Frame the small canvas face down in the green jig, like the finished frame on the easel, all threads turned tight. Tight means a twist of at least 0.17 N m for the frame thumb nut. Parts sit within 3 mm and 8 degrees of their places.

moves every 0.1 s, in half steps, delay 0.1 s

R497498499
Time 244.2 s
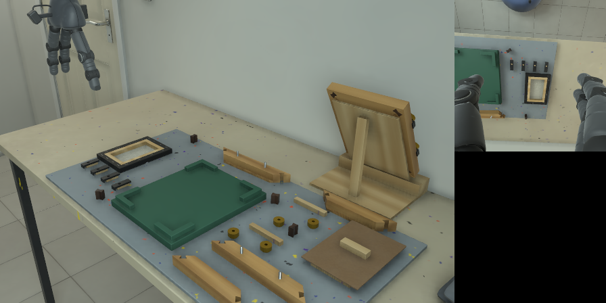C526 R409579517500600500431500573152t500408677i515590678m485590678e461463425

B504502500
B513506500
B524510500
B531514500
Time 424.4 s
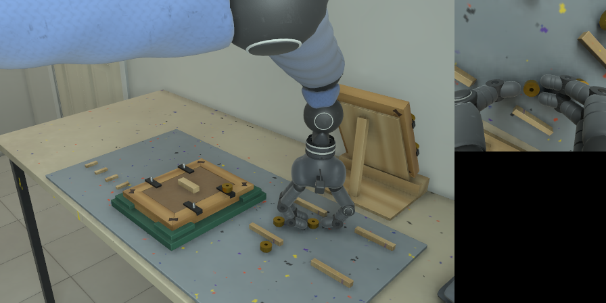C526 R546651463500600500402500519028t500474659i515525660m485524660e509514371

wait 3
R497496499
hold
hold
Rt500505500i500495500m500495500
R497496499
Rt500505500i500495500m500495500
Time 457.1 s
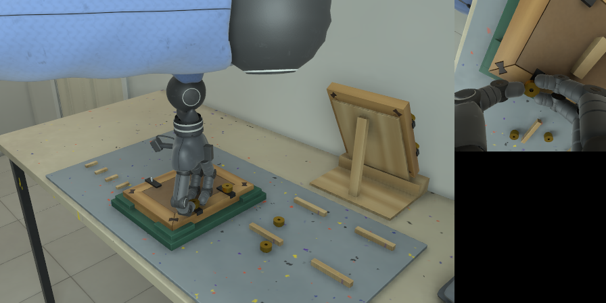C526 R480639465501600500541500591013t500480659i515516659m485517660e509519367

R497496499500536500500
hold
hold
R498498501500498500500e500496500
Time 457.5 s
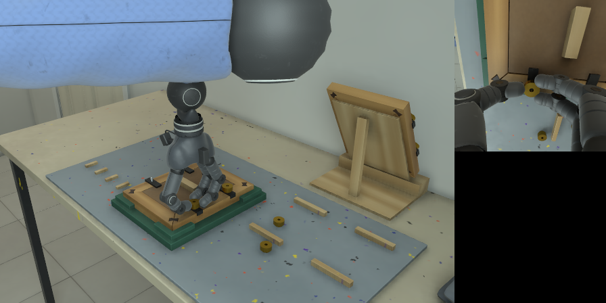C526 R480639465500600500570500572013t500480659i515516659m485517660e510521367

R498498501500494500500t500502499i500499500m500498499e502486499
R498496501500486500500t500499500i500501500m500501500e499476506
R499496498500472500500t500498500i500502500m500502500e499470503
R499496498500456500500t500498500i500503500m500503500
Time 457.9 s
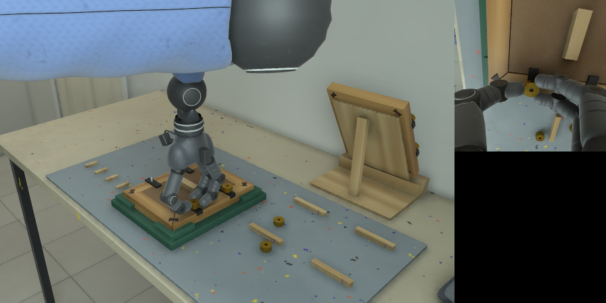C526 R480639465500600500566500575015t500479659i515516660m485517660e509517368

R499494498500434500500t500497500i500503500m500503500e498484504
R496500498500416500500
R498496501500406500500t500499500e500484500
R500494500499402498500i500501500m500501500
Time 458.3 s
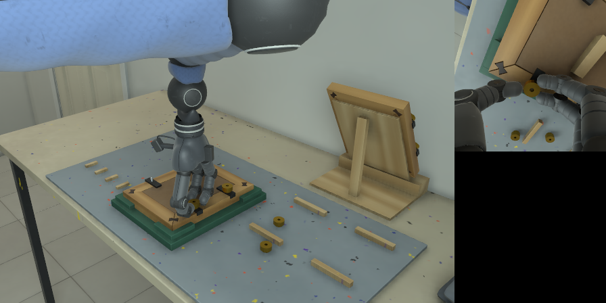C526 R480639465500600500518500598021t500476659i515520660m485521660e509512369

R500496500499400498500t500501500i500502500
R498498501500402500500e498486504
R498496501500402500500
R497496499499404498500
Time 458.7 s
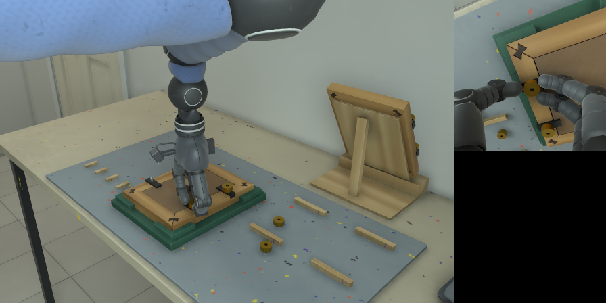C526 R481639465500600500456500590022t500477659i515521660m485521660e509510370

R498496501499408498500
R498498501500408500500
R498498501500404500500
R498496501500402500500
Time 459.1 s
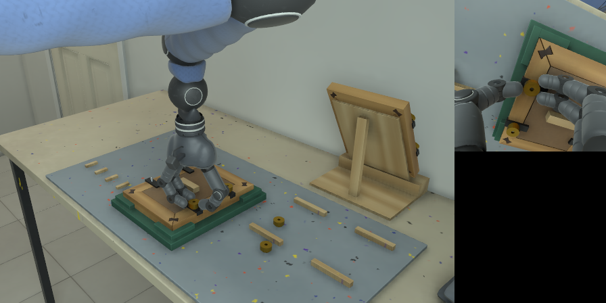C526 R481639465500600500409500541022t500477659i515522660m485521660e508507371

R497496502499402498500
R497498502499402498500e497484511
R497498502499402498500
R499496503500402500500e496480509
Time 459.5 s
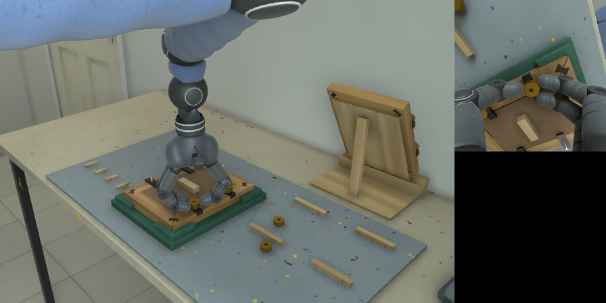C526 R481639465500600500408500462022t500477659i515522660m485521660e508503373

R497498499500402500500
R497496502500402500500
R496496500499402498500e496482512
R497496502499402498500
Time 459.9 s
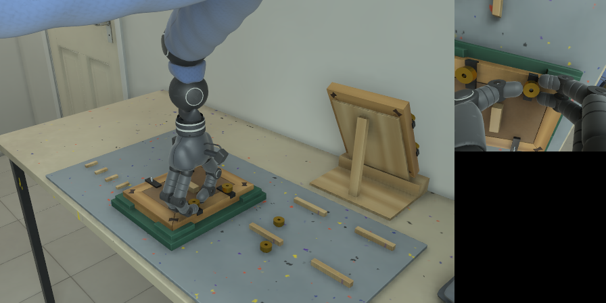C526 R481639465500600500448500415022t500477659i515522660m485521660e507500374

R494498501500400500500
R496496500500400500500e495482510
R497496499500402500500
R496496500499402498500
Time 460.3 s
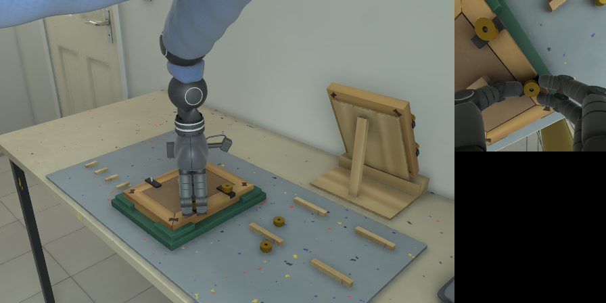C526 R480639466500600500527500404022t500477659i515522660m485521660e506494377

R496498500499402498500e494478513
R496496500500402500500
R496496498500402500500
R496496498500402500500e493478511
